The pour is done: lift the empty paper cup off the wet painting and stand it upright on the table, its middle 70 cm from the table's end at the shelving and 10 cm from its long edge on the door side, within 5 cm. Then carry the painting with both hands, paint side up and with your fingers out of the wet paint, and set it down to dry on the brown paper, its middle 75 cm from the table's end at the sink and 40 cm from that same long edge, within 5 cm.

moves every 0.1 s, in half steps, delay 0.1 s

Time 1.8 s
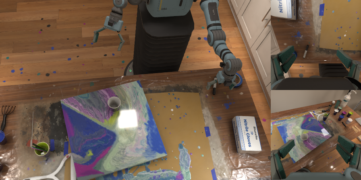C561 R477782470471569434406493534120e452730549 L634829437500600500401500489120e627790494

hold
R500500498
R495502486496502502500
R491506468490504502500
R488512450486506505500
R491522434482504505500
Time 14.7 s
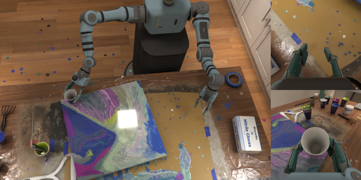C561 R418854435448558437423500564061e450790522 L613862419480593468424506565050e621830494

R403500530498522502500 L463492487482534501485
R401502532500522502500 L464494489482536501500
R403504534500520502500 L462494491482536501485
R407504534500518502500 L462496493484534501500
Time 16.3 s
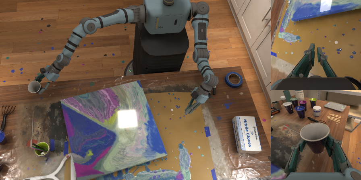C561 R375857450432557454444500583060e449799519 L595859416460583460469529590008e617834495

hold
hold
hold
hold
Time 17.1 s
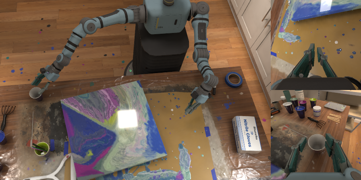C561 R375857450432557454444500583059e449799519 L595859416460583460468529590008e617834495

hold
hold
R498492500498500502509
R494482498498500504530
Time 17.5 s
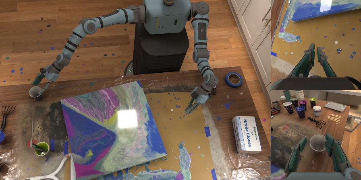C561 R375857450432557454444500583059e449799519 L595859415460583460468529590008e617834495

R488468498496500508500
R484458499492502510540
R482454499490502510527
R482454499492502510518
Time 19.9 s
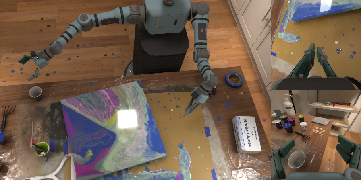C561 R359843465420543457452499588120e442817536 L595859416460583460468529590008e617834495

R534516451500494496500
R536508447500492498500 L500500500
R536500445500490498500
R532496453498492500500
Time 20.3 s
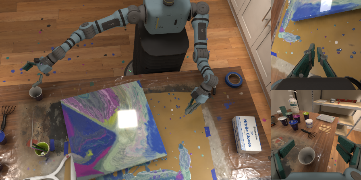C561 R366845454424546453447499585120e446826529 L595859415461583460468529590008e617834495

R523494467498494500500
R513494481
hold
hold
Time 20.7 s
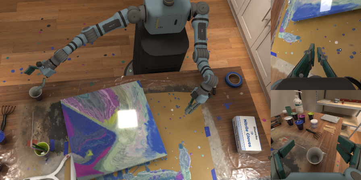C561 R369844449425545451445500584120e447827525 L595859415460583460468529590008e617834495

hold
R500506500 L502506500
R502520500e500518502 L502518500e502518500
R502536500e500534502 L500536500e502536500
R500550500e500546502 L500552500e500548502
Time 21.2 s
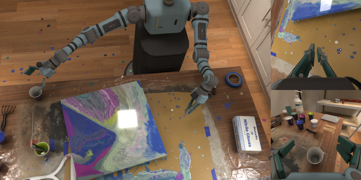C561 R370847449425545451445500584120e447831526 L595862416460583460469529590008e617837495

R498546500e500542500 L500548500e500546502
R500542500e500540500 L500542500e502542500
R502538500e500540500 L500538500e500540500
R502528500e498536500 L500528500e502534498
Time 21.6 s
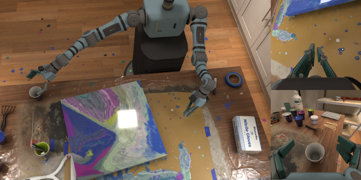C561 R369856449426545451445500584120e448840526 L595872415460583460468529590008e617846495

R500514500e498524500 Le502524498
L500502500
hold
hold
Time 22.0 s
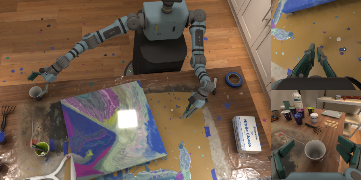C561 R369859449426545451445500584120e447843525 L595875415460583460468529590008e617849495

hold
R500510500500500500496
R500520500500498500488
R500532498
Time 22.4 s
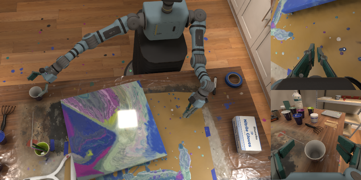C561 R369860449426545451445500583114e448843526 L595875415460583460468529590008e617849495

R498542496500500500492
R496548496
R496546494
R496538496
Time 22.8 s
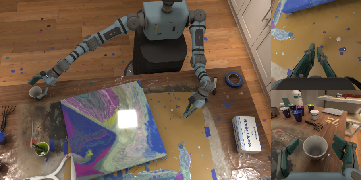C561 R369869448426545450444500583101e450847523 L595875415460583460468529590008e617849495

R496528496
R496520498
R498514498
hold
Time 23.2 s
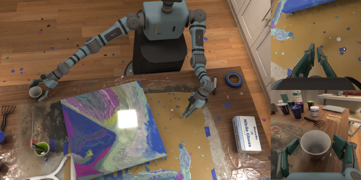C561 R368875447426545450444500583101e452848520 L595875415460583460468529590008e617849495

hold
hold
R500500502500500500460
R500500500500500500460
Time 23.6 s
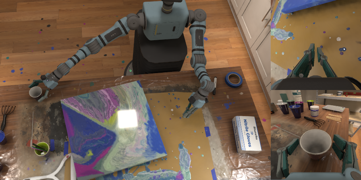C561 R368876447426545451444500583100e452848520 L595875415460583460468529590008e617849495

R500500500500500500460
hold
hold
hold
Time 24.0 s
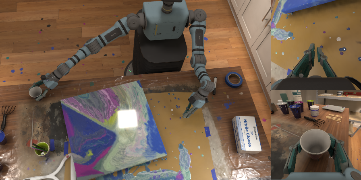C561 R368876447426545451444500583065e452848520 L595875415460583460468529590008e617849495

hold
R500500500500500500494
hold
hold
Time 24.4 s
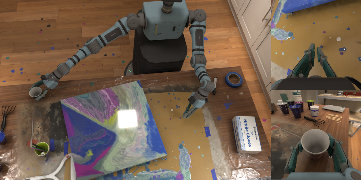C561 R368875447426545451444500583062e452848520 L595875415460583460468529590008e617849495

hold
hold
hold
R500500500500500500496
R500500500500500500509
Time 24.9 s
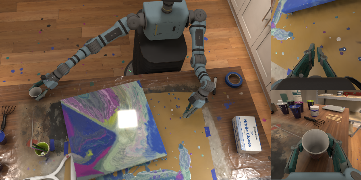C561 R368875447426545451444500583060e452848520 L595875415460583460468529590008e617849495

hold
R500500500500500500490
R500500500500500500509
hold
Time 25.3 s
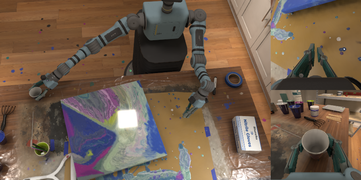C561 R368875447426545451444500583060e452848519 L595875415460583460468529590008e617849495

R500500502500500500490
hold
hold
R500494500500500500510
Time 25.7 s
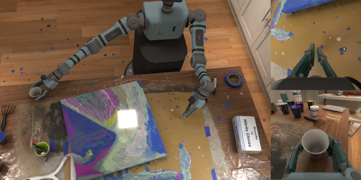C561 R368875447426545450444500583058e452848520 L595875415460583460468529590008e617849495

R502486500
R510482504
R520484507500500500495
R530492511
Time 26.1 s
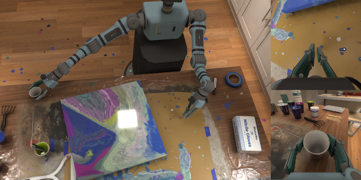C561 R369873448426545451445500583070e450848524 L595875415460583460469529590008e617849495

R534500511
R528510509
R514516503502498498500
R506520500
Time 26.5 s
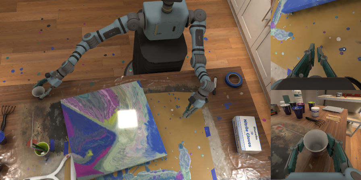C561 R375873450425544451445500584063e447848531 L595875416460583460468529590008e617849495

R500520500500498496538
R500514500500500498500
R500504500
hold
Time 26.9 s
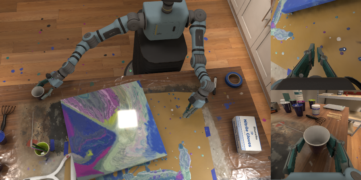C561 R375876450426546451445500583085e447849531 L595875415461583460468529590008e617849495

hold
hold
hold
hold
R500492500500500500508 L498496498498504500500
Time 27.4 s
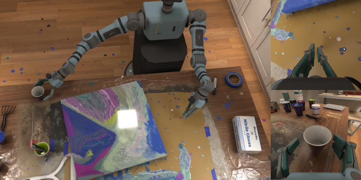C561 R375876450426546451445500583101e447849531 L595875415460583460468529590008e617849495

R500482500500500500518 L494494496494508500500
R498466500498500502500 L488488492490512500500
R496452500496500504510 L482484489488518500503
R490444498490500506500 L477482487484522501503
